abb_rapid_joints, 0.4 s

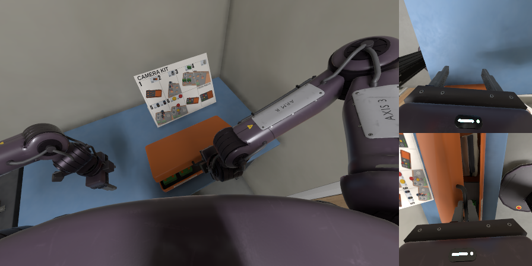R joints 97 23 -123 135 -56 -45 77, 332 -38 167, 43 21 -88, -79 -39 -48, 10. L joints 99 89 -124 130 -70 -16 55, 289 339 142, 0 0 -100, 96 29 0, 79. Torso joints 879. Base. Head -3 58. Camera 122 -1 725, 52 -3 -85, -5 -100 0
T_ROB_R: MoveAbsJ [96.6,22.6,-123.2,135.1,-56.5,-44.5,76.6], vmax, fine, tool0;
T_ROB_R: g_MoveTo 10.1;
T_ROB_L: MoveAbsJ [98.6,89.0,-123.6,130.3,-70.4,-15.8,55.1], vmax, fine, tool0;
T_ROB_L: g_MoveTo 78.8;
Set_torso [879.4];
Set_base [0.0,0.0,0.0];
Set_head [-2.8,58.4];

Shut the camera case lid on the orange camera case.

T_ROB_R: MoveAbsJ [90.3,22.6,-131.8,132.1,-43.7,-55.1,66.3], vmax, fine, tool0;
T_ROB_R: g_MoveTo 9.0;
T_ROB_L: MoveAbsJ [98.6,89.0,-123.6,130.3,-70.3,-15.8,55.0], vmax, fine, tool0;
Set_base [0.2,0.1,0.0];
Set_head [-2.8,58.3];
